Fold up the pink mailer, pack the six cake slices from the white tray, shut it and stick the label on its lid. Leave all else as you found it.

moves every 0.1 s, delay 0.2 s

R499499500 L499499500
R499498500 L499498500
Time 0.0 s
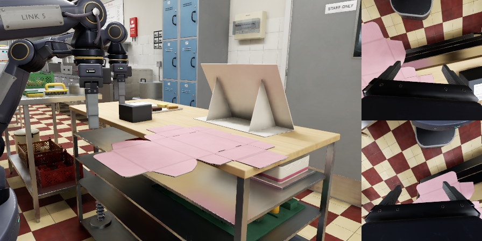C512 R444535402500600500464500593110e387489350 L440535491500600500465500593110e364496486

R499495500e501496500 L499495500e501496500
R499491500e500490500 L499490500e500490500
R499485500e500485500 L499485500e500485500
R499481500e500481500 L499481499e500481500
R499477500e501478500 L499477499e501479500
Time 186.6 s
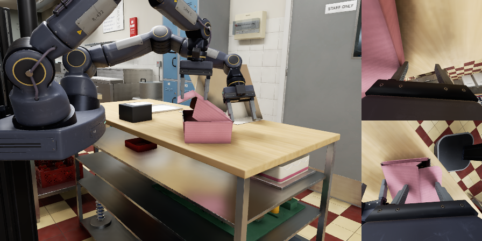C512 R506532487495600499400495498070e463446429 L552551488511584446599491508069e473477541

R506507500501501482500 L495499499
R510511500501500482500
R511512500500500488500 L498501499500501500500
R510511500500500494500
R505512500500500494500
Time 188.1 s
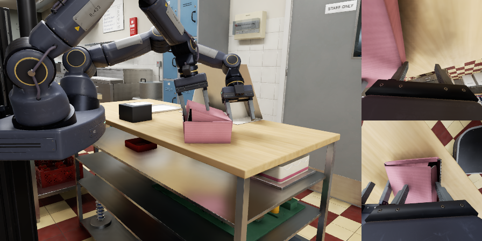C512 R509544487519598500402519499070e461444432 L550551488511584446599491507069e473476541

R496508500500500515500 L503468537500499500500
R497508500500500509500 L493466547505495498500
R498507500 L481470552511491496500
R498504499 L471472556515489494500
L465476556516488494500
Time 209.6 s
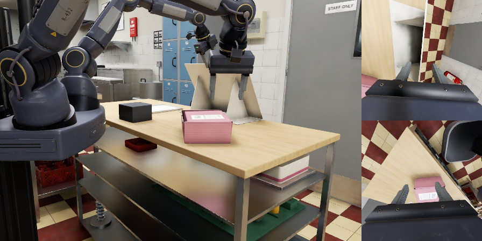C512 R527525440499593537400500497070e458450388 L534503591537588531568452556048e439435549

L504511504
hold
hold
L498499499
L498499499500500500460
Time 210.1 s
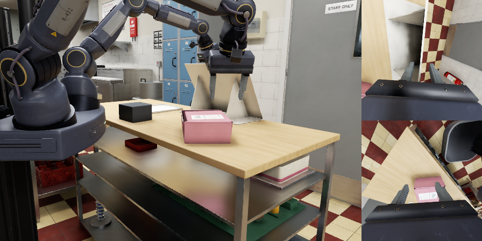C512 R527525440499593537400500497070e457450388 L538511594537588531568452556039e444439551

hold
L499499500
hold
hold
hold
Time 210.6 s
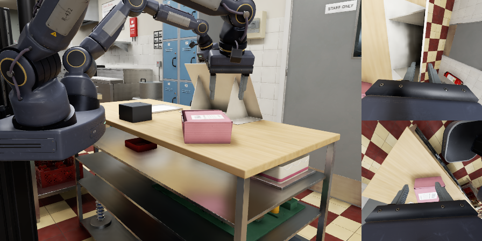C512 R527525440499593537400500497070e457450388 L538511594537588531568452556024e444439551

hold
hold
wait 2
L499492499
L499485498
L503482490
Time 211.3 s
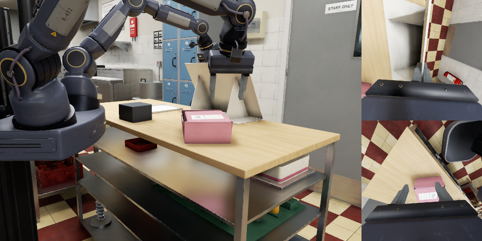C512 R527525440499593537400500497070e458450388 L538511594538587531568451555003e444439551

L507483479501501499500
L512489464
L515495455500501499500
L517499450500502499500
L517498449e513502474
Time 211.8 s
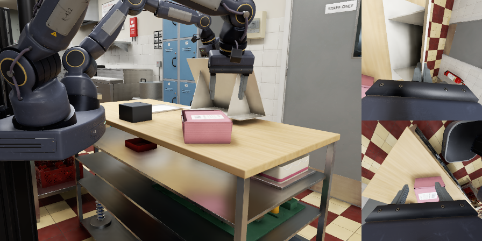C512 R527525440499593537400500497070e457450388 L541505586537588531568452555003e444438547

L517497449500502499500
L517498448500502499500
L517499449
L516499454500501499500
L513505462500502499500
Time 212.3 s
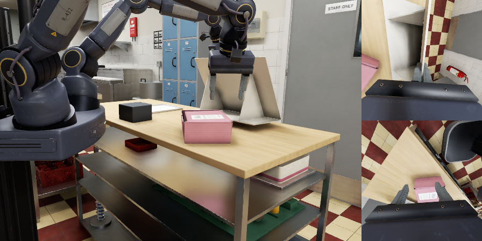C512 R527525440499593537400500497070e457450388 L549505560538588529569452554003e450439535

L508511475
L503514488
L500512496
L498508500
hold
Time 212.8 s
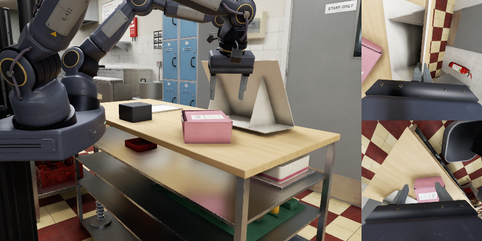C512 R527525440499593537400500497070e457450388 L555509543539588529570452552003e455443527

hold
L499500500
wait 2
L499500500499500501540
L499500500499500501540
L499501500500500500540
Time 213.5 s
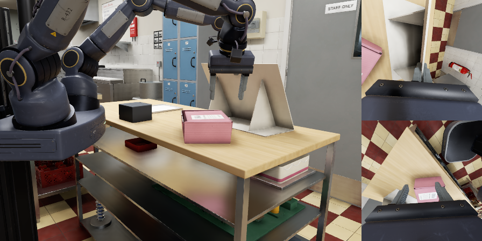C512 R527525440499593537400500497070e457450388 L555511543539587529570451552003e455443527

L498501500500500500540
L499500501499500500540
L499499501499499500540
L498499500500500500536
hold
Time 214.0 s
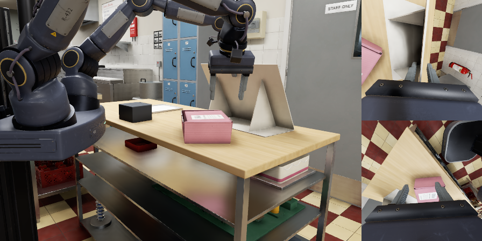C512 R527525440499593537400500497070e458450388 L555512543539587529570451552034e455443527

L499499500500500500500
hold
hold
hold
hold
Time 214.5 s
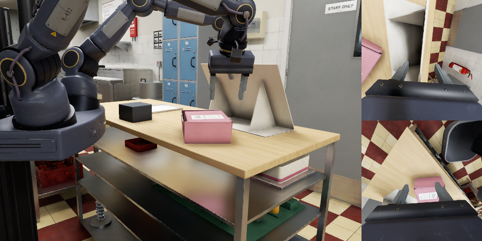C512 R527525440499593537400500497070e457450388 L555511543539587529570452552070e455443527

hold
L496494499
L492484496
L487472492
L483463488
L478460487
L473465488
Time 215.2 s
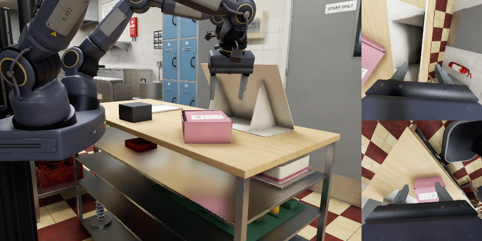C512 R527525440499593537400500497070e457450388 L552504541539587529570452552070e452440527

L465476491
L457488493
L451496495
L449499495
L449500495
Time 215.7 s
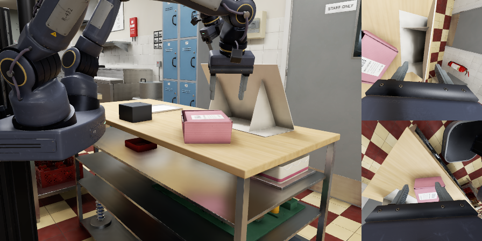C512 R527525440499593537400500497070e458450388 L535491536539587529570451552070e437429527

L449500496
L455500497
L465500497
L477500498
L488499499
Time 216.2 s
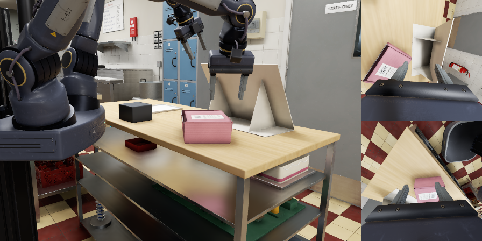C512 R527525440499593537400500497070e458450388 L511491534539587529570451552070e416421535

hold
hold
hold
hold
hold
hold
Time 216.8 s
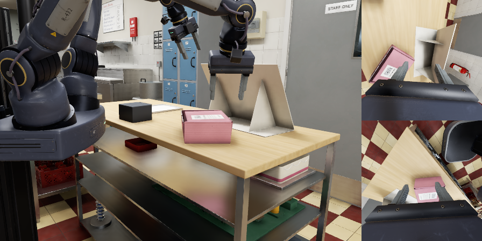C512 R527525440499593537400500497070e458450388 L507491534539587529570452552070e411420537

R499498501
hold
hold
hold
hold
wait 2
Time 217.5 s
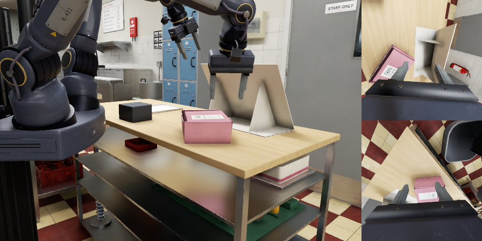C512 R527524440499593537400500497070e458450388 L507491533539587529570452552070e411420537

hold
hold
hold
hold
hold
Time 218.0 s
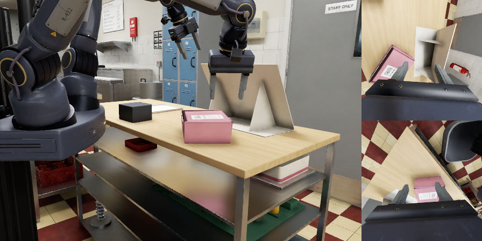C512 R527524440499593537400500497070e458450388 L507491533539587529570452552070e411420537

done
